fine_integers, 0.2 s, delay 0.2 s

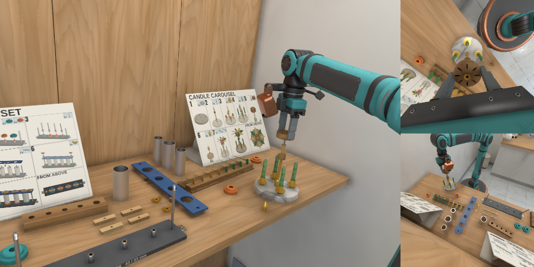R 434 -236 220, 0 0 -100, -76 64 0, 58. Camera 56 700 517, 59 -74 -32, -77 -64 8
43430,-23558,22032,13236,-28456,-12,5780

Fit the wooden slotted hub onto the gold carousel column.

43401,-23611,20913,13245,-28471,-2,4806
